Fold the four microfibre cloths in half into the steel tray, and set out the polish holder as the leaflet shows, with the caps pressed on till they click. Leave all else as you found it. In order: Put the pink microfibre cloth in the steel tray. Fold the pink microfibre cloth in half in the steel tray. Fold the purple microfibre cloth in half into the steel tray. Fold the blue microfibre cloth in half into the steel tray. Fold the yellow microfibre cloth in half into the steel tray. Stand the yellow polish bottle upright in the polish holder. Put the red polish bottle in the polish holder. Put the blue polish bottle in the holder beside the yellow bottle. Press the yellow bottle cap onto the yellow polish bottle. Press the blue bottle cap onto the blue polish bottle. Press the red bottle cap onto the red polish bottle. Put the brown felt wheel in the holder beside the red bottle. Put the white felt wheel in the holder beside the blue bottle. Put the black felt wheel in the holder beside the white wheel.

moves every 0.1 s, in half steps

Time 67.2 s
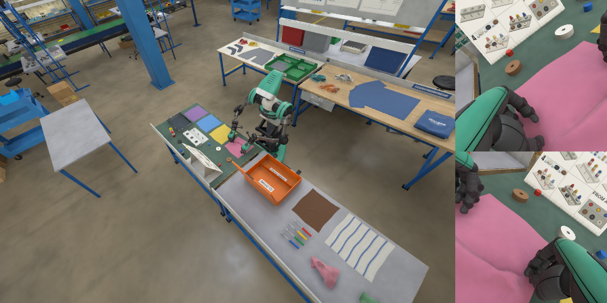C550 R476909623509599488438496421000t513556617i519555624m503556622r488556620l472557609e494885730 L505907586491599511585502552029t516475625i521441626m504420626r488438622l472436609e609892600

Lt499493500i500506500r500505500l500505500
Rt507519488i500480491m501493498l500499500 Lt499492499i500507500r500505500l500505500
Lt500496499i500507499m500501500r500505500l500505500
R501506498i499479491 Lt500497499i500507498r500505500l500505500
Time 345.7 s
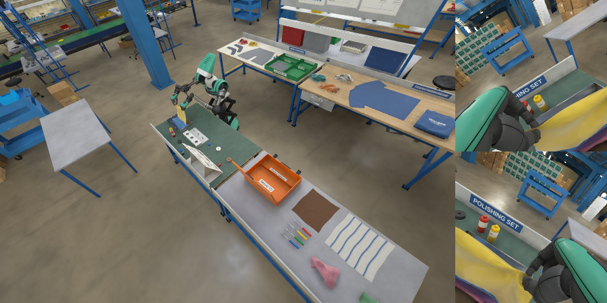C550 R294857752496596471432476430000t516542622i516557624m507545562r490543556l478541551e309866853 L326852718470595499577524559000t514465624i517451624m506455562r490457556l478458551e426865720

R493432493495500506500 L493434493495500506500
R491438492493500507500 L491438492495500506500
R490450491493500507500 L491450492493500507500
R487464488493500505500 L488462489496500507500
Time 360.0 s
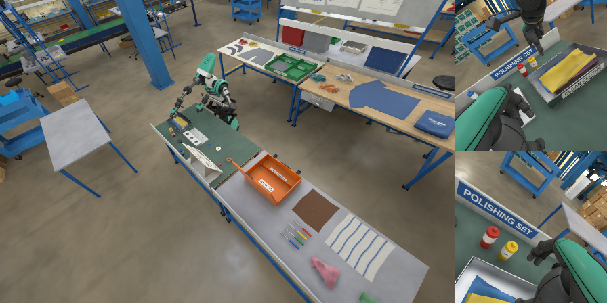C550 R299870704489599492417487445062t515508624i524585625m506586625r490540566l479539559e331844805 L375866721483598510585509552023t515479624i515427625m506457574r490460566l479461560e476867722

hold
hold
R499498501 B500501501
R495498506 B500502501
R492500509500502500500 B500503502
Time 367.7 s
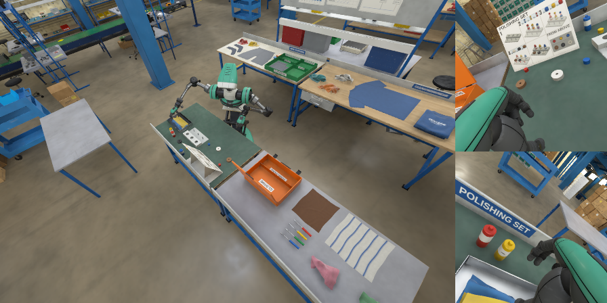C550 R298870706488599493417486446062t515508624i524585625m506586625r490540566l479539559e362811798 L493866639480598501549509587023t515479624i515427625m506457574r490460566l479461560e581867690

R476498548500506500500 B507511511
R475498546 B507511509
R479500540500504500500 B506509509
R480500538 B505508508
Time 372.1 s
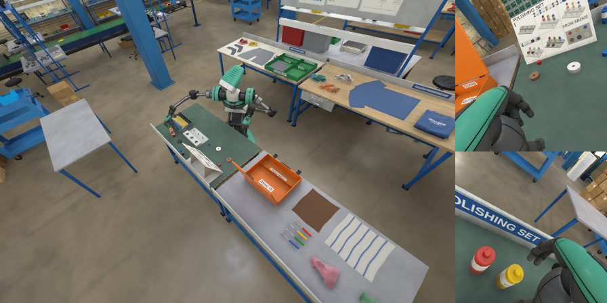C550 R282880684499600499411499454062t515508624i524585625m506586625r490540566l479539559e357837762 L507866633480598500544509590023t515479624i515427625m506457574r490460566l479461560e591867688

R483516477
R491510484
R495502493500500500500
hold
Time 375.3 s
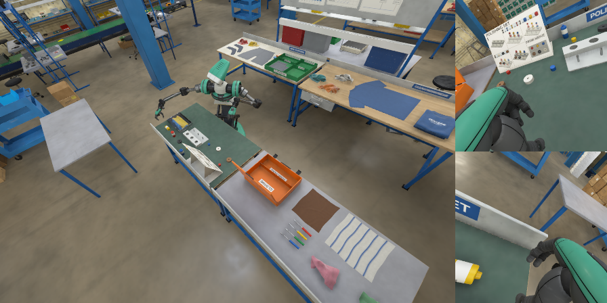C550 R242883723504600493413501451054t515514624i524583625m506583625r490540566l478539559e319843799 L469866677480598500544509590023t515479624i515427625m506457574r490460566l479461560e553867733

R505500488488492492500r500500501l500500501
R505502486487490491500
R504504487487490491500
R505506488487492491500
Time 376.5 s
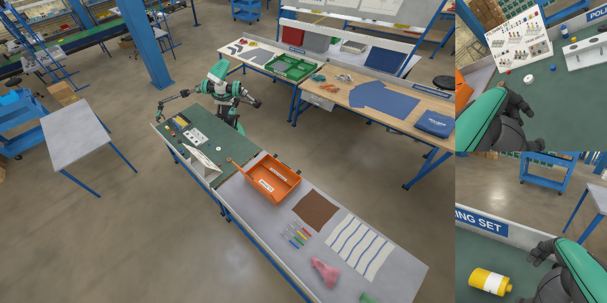C550 R247887713527591468424500435057t515511624i524583625m506583625r490540567l479539560e320848795 L469866677480598500544509590023t515479624i515427625m506457574r490460566l479461560e553867733

R512516487490494491500
R512520487490494491500
R513524485490494491500
R513528485490494491500
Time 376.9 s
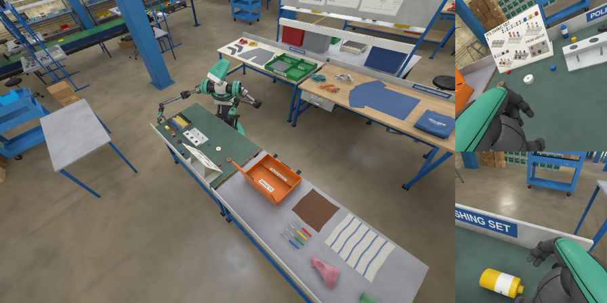C550 R250892710535586462427500432057t515511624i524583625m506583625r490540567l479539560e321851791 L469866677480598500544509590023t515479624i515427625m506457574r490460566l479461560e553867733

R512524487490496491500
R509518490493496493500
R505512494496498496500
R503504497
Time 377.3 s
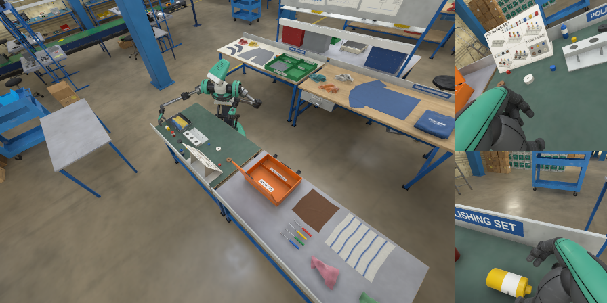C550 R252896708540582459428500431057t515511624i524583625m506583625r490540567l479539560e322854788 L469866677480598500544509590023t515479624i515427625m506457574r490460566l479461560e553867733

hold
hold
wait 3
R499500501
hold
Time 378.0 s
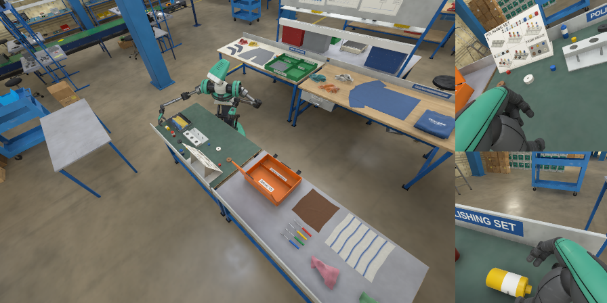C550 R252896708539582459428500431057t515511624i524583625m506583625r490540567l479539560e322854788 L469866677480598500544509590023t515479624i515427625m506457574r490460566l479461560e553867733

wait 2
Rt500503500i500499500m500499500
R501502499t500509500i500496500m500496500r500500498l500500499
R503506497t500503500i500499500m500499500r500500499
R504508498t500509499i500495500m500495499r500500498l500500499
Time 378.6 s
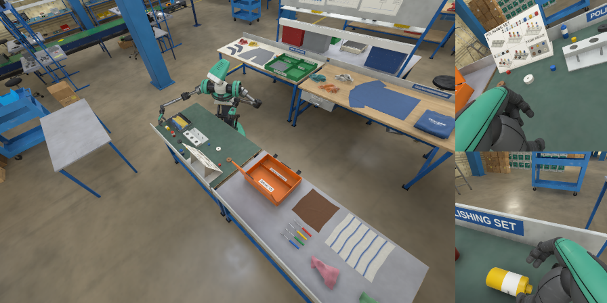C550 R252897708539582459428500431050t515516624i524581625m506581625r490540565l478539559e322854787 L469866677480598500544509590023t515479624i515427625m506457574r490460566l479461560e553867733

R505508497t500497500i500499500m500499500r500500501l500500501
R505510497i500501500
R504510496i500502500m500502500
R504510496m500501500
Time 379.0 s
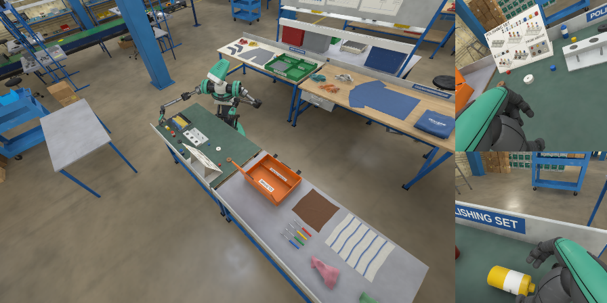C550 R253899707540582459428500431052t515514624i524580625m506580625r490540566l478539560e322855788 L469866677480598500544509590023t515479624i515427625m506457574r490460566l479461560e553867733

R504510496
R505508497
R504508498
R503508497499500499500
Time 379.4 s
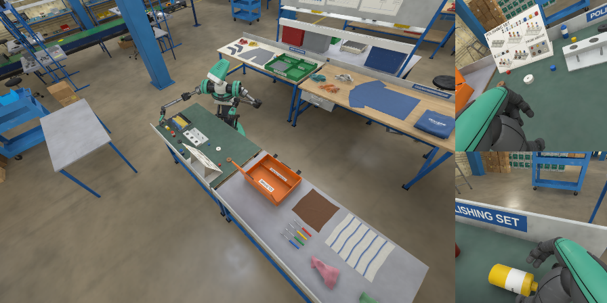C550 R254901706539582459428500431052t515513624i524580625m506580625r490540566l478539560e322856788 L469866677480598500544509590023t515479624i515427625m506457574r490460566l479461560e553867733

R504510496
R505510494
R504510496
R504508496
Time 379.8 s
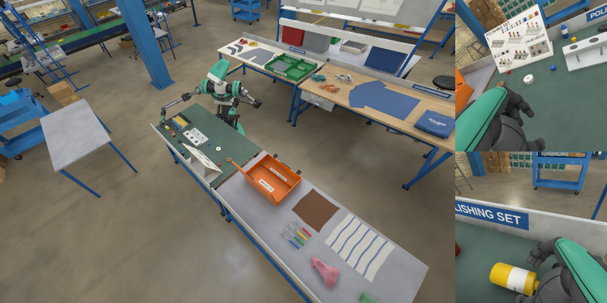C550 R255903705540582459428500431052t515513624i524580625m506580625r490540566l478539560e323857787 L469866677480598500544509590023t515479624i515427625m506457574r490460566l479461560e553867733

R505508497
R505508497
R503508497
R504510496
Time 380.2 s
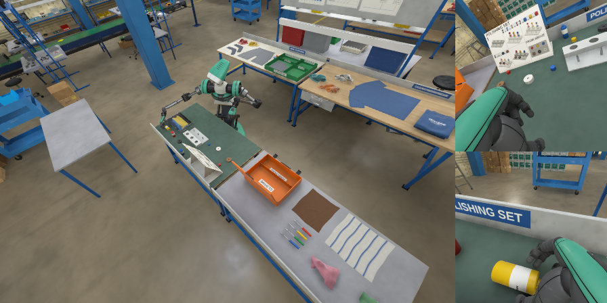C550 R256905704540582458428500431052t515513624i524580625m506580625r490540566l478539560e323858787 L469866677480598500544509590023t515479624i515427625m506457574r490460566l479461560e553867733

R504508496
R503506497
R501502499
hold
hold
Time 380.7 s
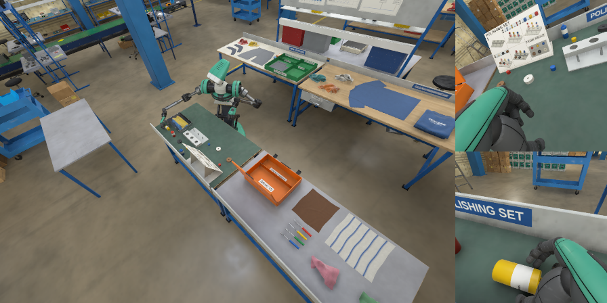C550 R257906704540582459428500431052t515513624i524580625m506580625r490540566l478539560e324859787 L469866677480598500544509590023t515479624i515427625m506457574r490460566l479461560e553867733

R501500501t500502500i500499500m500499500
Rt500505500i500495500m500495500
Rt500505500
Rt500505500i500495500m500495500
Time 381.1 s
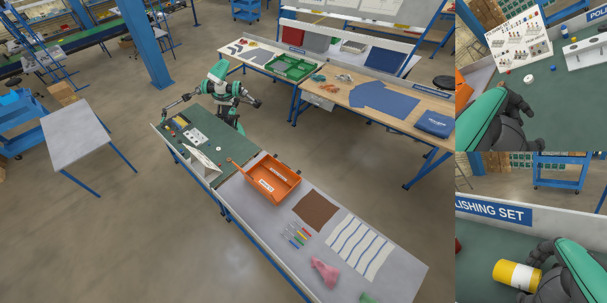C550 R257906704540582459428500431044t515517624i524577625m506577625r490540566l478539560e324859787 L469866677480598500544509590023t515479624i515427625m506457574r490460566l479461560e553867733

Rt500504500i500495500m500495500
Rt500504500i500495500m500495500
Rt500504500i500495500m500495500
Rt500504500i500495500m500495500
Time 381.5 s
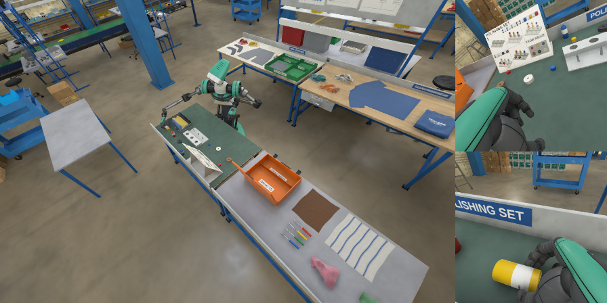C550 R257906704540582459428500431035t515521624i524571626m506571625r490540566l478539560e324859787 L469866677480598500544509590023t515479624i515427625m506457574r490460566l479461560e553867733

Rt500501500i500499500m500499500
Rt500508499i499497499m500498499r500500499l501500499
Rt501515497i499494499m500495498r500500497l501500497
Rt501518495i499492498m500493497
Rt501516496m500492497r500500497l501500497
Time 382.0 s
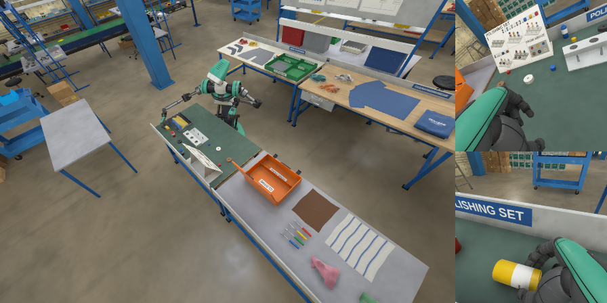C550 R257907704540582459428500431032t515523624i524570626m506570625r490540564l479539558e324859787 L469866677480598500544509590023t515479624i515427625m506457574r490460566l479461560e553867733

Rt501517496i499489498m499490497r500500497l501500497
Rr500500497
Ri499490498r500500497l500500498
Rt502518496r500500497l500500498
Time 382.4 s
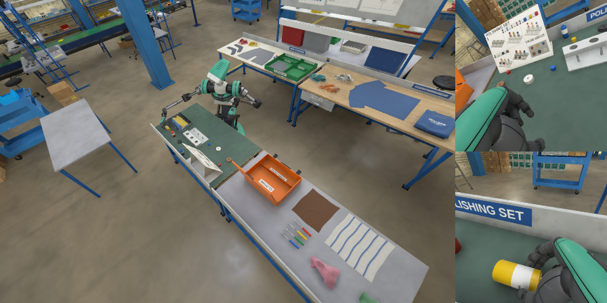C550 R257906704540582458428500431031t515523624i524569626m506569625r491540560l479539555e324859787 L469866677480598500544509590023t515479624i515427625m506457574r490460566l479461560e553867733

hold
Rm500492498r500501498l500501498
hold
R500494500
R500488500m500492497r499501499l500501499
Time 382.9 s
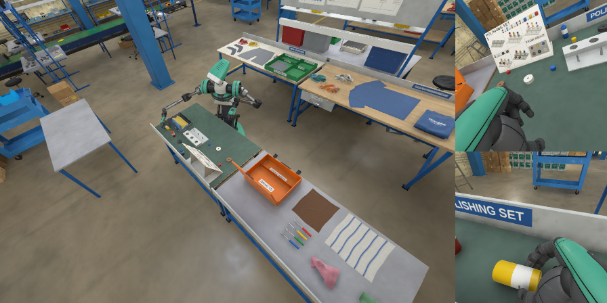C550 R257906704540582459428500431031t515523624i524569626m506569625r491541558l479540552e324859787 L469866677480598500544509590023t515479624i515427625m506457574r490460566l479461560e553867733

R500476500
R501464501
R504456501501498501500r500501499l500501499
R507454501503498503500
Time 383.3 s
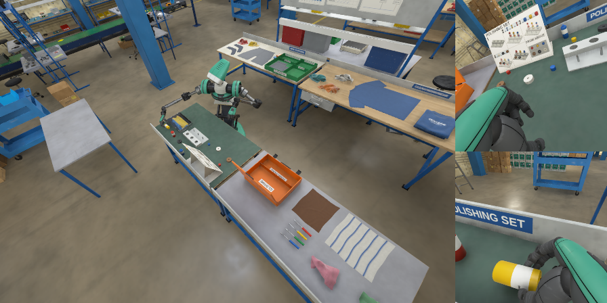C550 R257898704540582460429500430031t515523624i524569626m506569625r490542556l478542551e322857790 L469866677480598500544509590023t515479624i515427625m506457574r490460566l479461560e553867733

R508452500504498504500e491474525
R511452499506498505500
R514452499507498507500
R518452498507498507500
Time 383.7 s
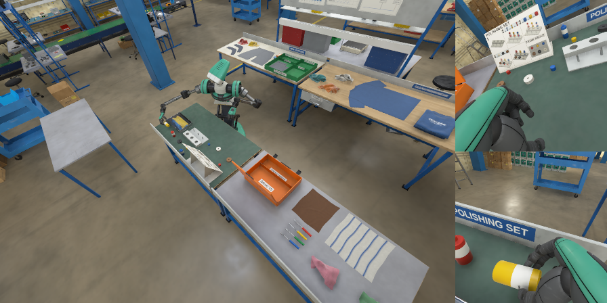C550 R260889704536586464429500429031t515523624i524569626m506569625r490542556l478542551e321852795 L469866677480598500544509590023t515479624i515427625m506457574r490460566l479461560e553867733

R521454497507498507500
R523458499507498507500
R523464499508498509500
R521468497509496511500
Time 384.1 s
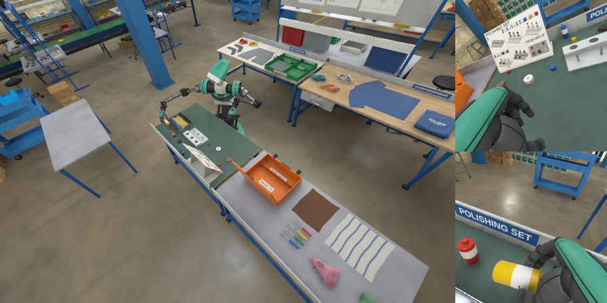C550 R264880703531590470430500428031t515523624i524569626m506569625r490542556l478542551e320846800 L469866677480598500544509590023t515479624i515427625m506457574r490460566l479461560e553867733

R522472496511494512500
R524474494514494515500
R525474496514494518500
R527476494512492516500
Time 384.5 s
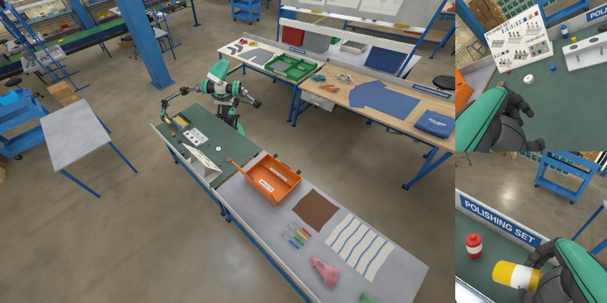C550 R269875703521596480434499425031t515523624i524569626m506569625r490542556l478542551e319843801 L469866677480598500544509590023t515479624i515427625m506457574r490460566l479461560e553867733

R528476493512492516500
R528476493512494516500
R528478493515494516500
R529480494515494516500
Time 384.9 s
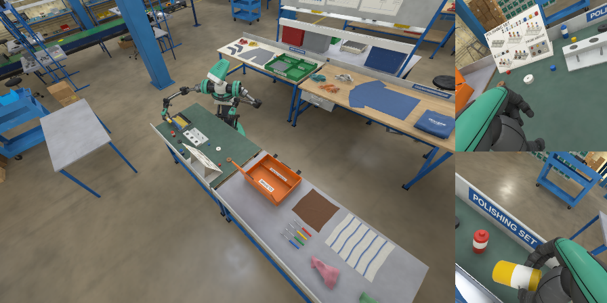C550 R274871701510599490438499422031t515523624i524569626m506569625r490542556l478542551e319842801 L469866677480598500544509590023t515479624i515427625m506457574r490460566l479461560e553867733

R531482493512492516500
R531482493512492516500
R529486491514494515500
R529488491515494516500
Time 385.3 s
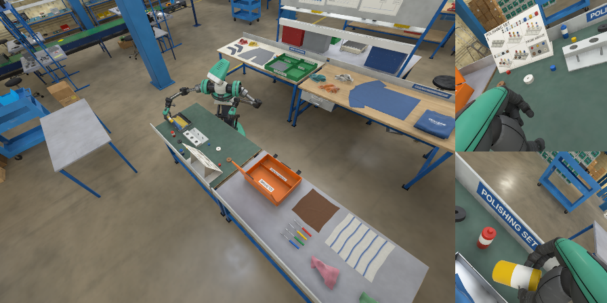C550 R280868700498600500442499419031t515523624i524569626m506569625r490542556l478542551e319843799 L469866677480598500544509590023t515479624i515427625m506457574r490460566l479461560e553867733

R528490493514492518500
R528490493514492518500
R528494496512494516500
R527496494512494516500
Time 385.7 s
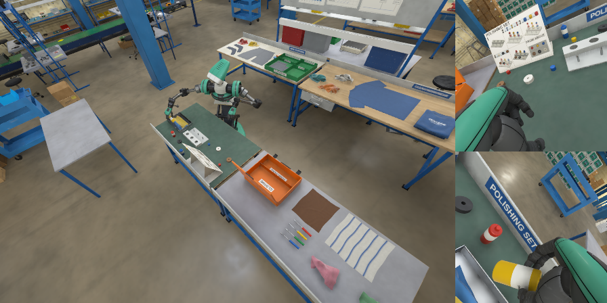C550 R285866699484598509446499416031t515523624i524569626m506569625r490542556l478542551e319844795 L469866677480598500544509590023t515479624i515427625m506457574r490460566l479461560e553867733

R527500494512494516500
R527500494511492518500
R527500494510492519500
R527500494510492519500
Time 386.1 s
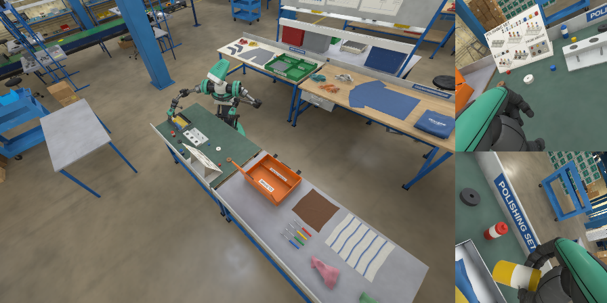C550 R291866698470594516451499413031t515523624i524569626m506569625r490542556l478542551e319845793 L469866677480598500544509590023t515479624i515427625m506457574r490460566l479461560e553867733

R527500494508492518500
R525500496508492518500
R524500494510494519500
R524500494510494519500
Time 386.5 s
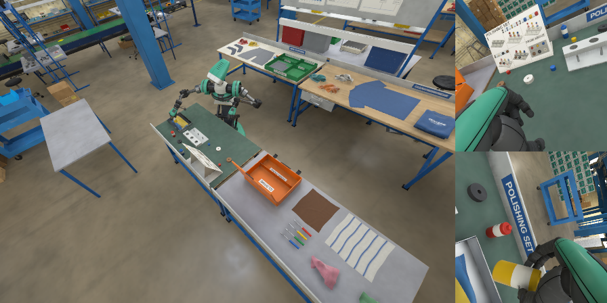C550 R295866697456588520456498410031t515523624i524569626m506569625r490542556l478542551e320847791 L469866677480598500544509590023t515479624i515427625m506457574r490460566l479461560e553867733

R524502494510492519500
R524500497510492519500
R525500496508492518500
R524502494508492518500
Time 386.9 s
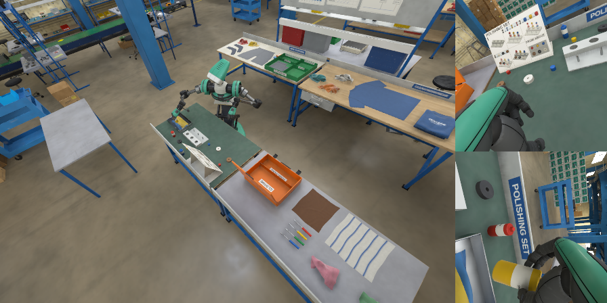C550 R300866696443579522461498408031t515523624i524569626m506569625r490542556l478542551e320848789 L469866677480598500544509590023t515479624i515427625m506457574r490460566l479461560e553867733

R524502494510492519500
R522500496510494519500
R522502496510494519500
R522502496510492519500
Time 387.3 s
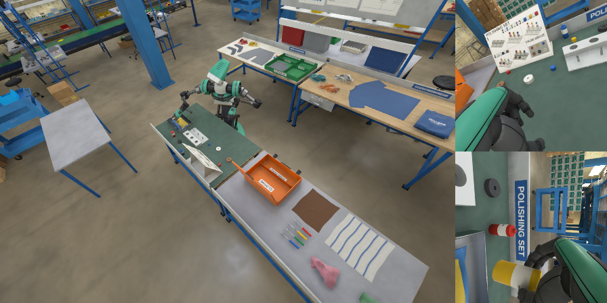C550 R304867695431568524467499406031t515523624i524569626m506569625r490542556l478542551e321850786 L469866677480598500544509590023t515479624i515427625m506457574r490460566l479461560e553867733

R521500497508492518500
R521502497508492518500
R517502496506494514500
R511500497505496510500
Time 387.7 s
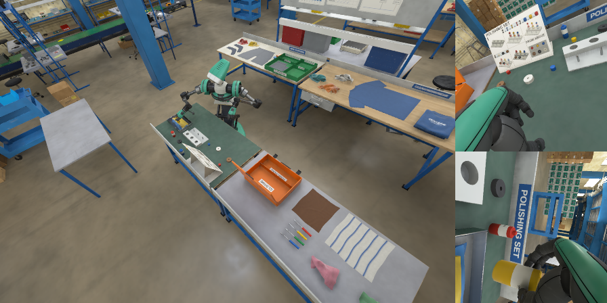C550 R308867694422559523472500404031t515523624i524569626m506569625r490542556l478542551e322852784 L469866677480598500544509590023t515479624i515427625m506457574r490460566l479461560e553867733

hold
R501500501
hold
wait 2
B502503500
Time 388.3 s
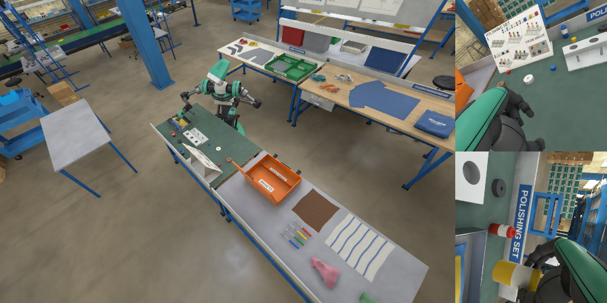C550 R308867694422558523472501404031t515523624i524569626m506569625r490542556l478542551e322852784 L469866677480598500544509590023t515479624i515427625m506457574r490460566l479461560e553867733

B508511500
B516522501
B523533501
B528542501
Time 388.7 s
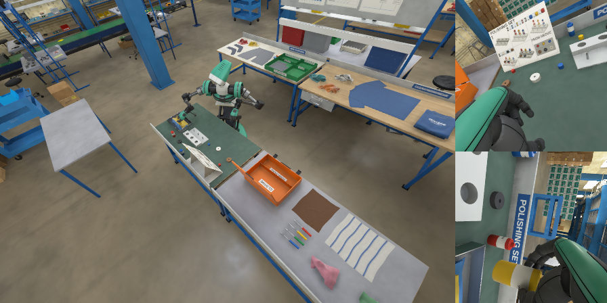C550 R316867685422558523472500404031t515523624i524569626m506569625r490542556l478542551e329852776 L477866668481598499543509590023t515479624i515427625m506457574r490460566l479461560e560867725

R507498495500500503500 B533548501
B535551501
B536552501
B535551501
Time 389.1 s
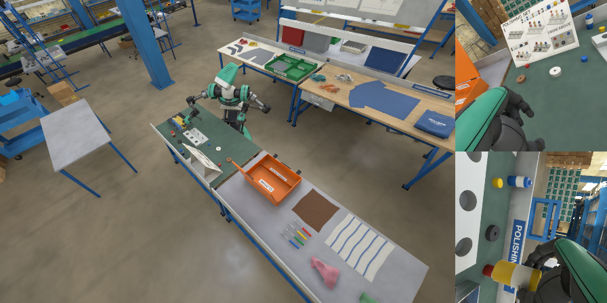C550 R335867664421557523473500404031t515523624i524569626m506569625r490542556l478542551e346852756 L496866647480598500543509590023t515479624i515427625m506457574r490460566l479461560e577867706

R500498500 B533548501
B529542501
B524535501
B518525501
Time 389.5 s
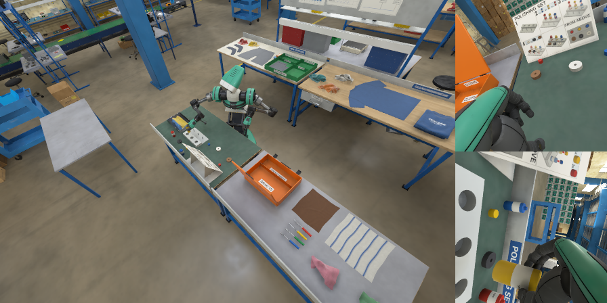C550 R349867647421557523473500404031t515523624i524569626m506569625r490542556l478542551e361852738 L510867631480598500543509590023t515479624i515427625m506457574r490460566l479461560e592867689

B510515501
hold
hold
hold
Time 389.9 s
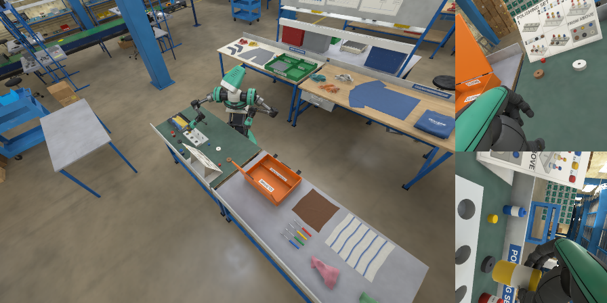C550 R350866645421557522473500404031t515523624i524569626m506569625r490542556l478542551e364852734 L511866630480598499543509590023t515479624i515427625m506457574r490460566l479461560e595867686

hold
hold
hold
hold
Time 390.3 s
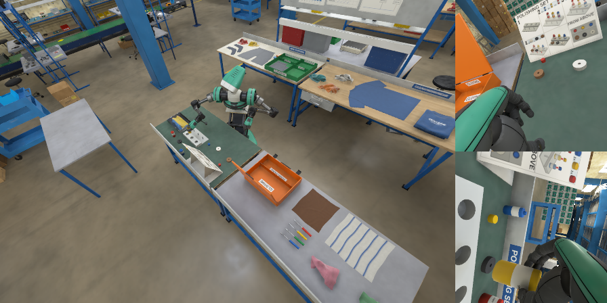C550 R351867645421557522473500404031t515523624i524569626m506569625r490542556l478542551e364852735 L512866629480598500543509590023t515479624i515427625m506457574r490460566l479461560e595867686

hold
hold
hold
R500502500
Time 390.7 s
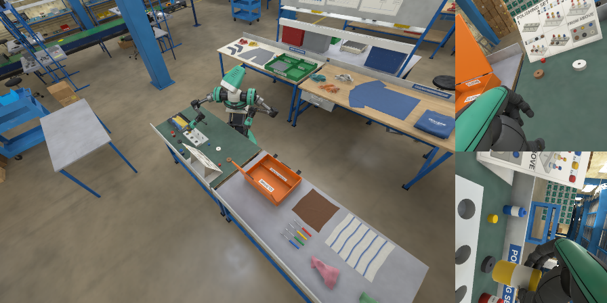C550 R351867645421557522473500404031t515523624i524569626m506569625r490542556l478542551e364852735 L512866630480598499543509590023t515479624i515427625m506457574r490460566l479461560e595867686

R500508500
R500516500
R500520500
R499524499
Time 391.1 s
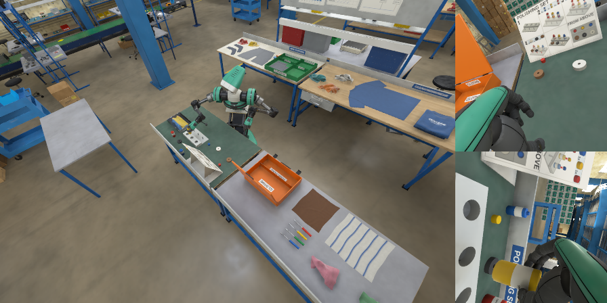C550 R351870645421557522473500404031t515523624i524569626m506569625r490542556l478542551e364853735 L512866630480598499543509590023t515479624i515427625m506457574r490460566l479461560e595867686

R499526499
R500526500
R500526500
R499526499500502500500
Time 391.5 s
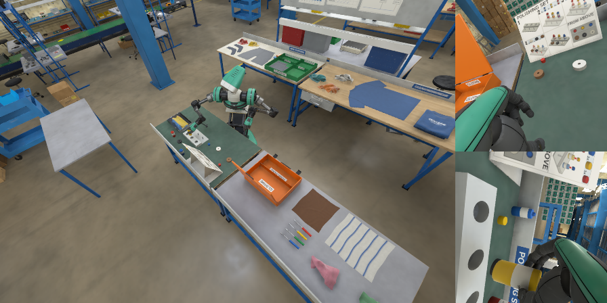C550 R350876645421557522473500404031t515523624i524569626m506569625r490542556l478542551e364854736 L512866630480598499543509590023t515479624i515427625m506457574r490460566l479461560e595867686

R499526499
R499526499
R500524500
R500516500
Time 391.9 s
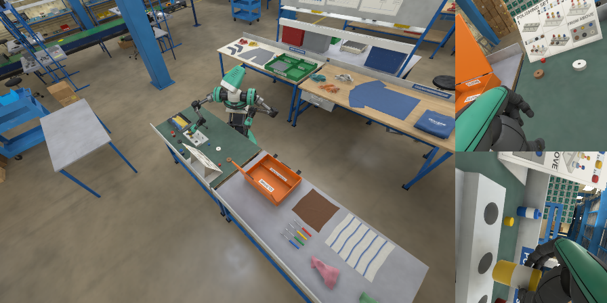C550 R350882645421557523472500404031t515523624i524569626m506569625r490542556l478542551e364856736 L512866630480598499543509590023t515479624i515427625m506457574r490460566l479461560e595867686

R500510500
hold
hold
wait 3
R501498499
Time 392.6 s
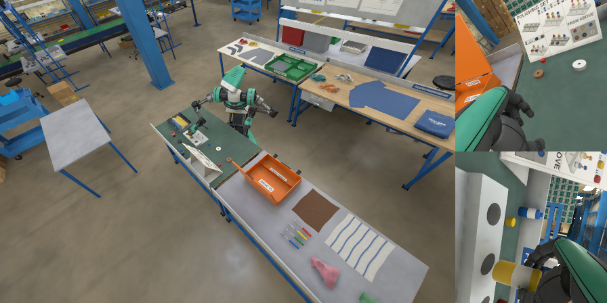C550 R350883644421557523472500404031t515523624i524569626m506569625r490542556l478542551e365856736 L512866630480598499543509590023t515479624i515427625m506457574r490460566l479461560e595867686

hold
hold
hold
R500500500500500497500
R501504499
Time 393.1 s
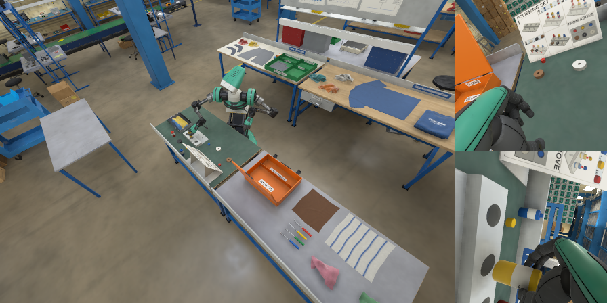C550 R350883644422558523472500404031t515523624i524569626m506569625r490542556l478542551e365857736 L512866630480598499543509590023t515479624i515427625m506457574r490460566l479461560e595867686

R499508499500500494500
R500510497500500494500
R499510499500500494500
R501510499
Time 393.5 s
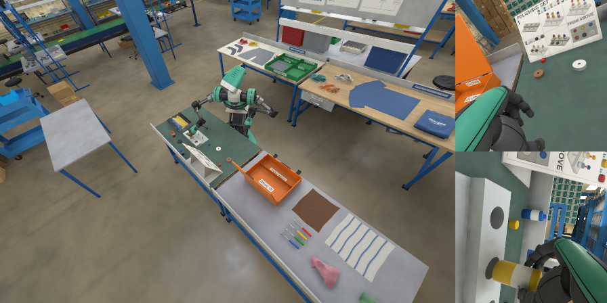C550 R350886644424561523472501404031t515523624i524569626m506569625r490542556l478542551e365857735 L512866630480598499543509590023t515479624i515427625m506457574r490460566l479461560e595867686

R500510500
R501510501
R501510501
R500510500t500518496r500501499
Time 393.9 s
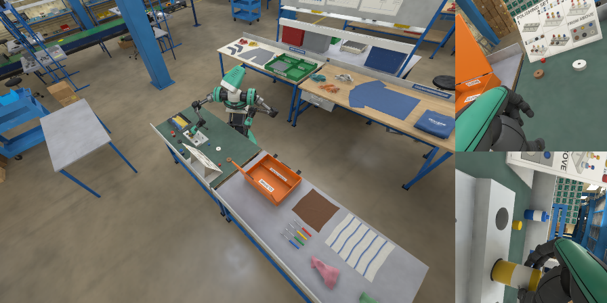C550 R350888644424561523472501404031t515523624i524569626m506569625r490542556l478542551e365858736 L512866630480598499543509590023t515479624i515427625m506457574r490460566l479461560e595867686

R500510500
R500510500
R500510500
R501510501
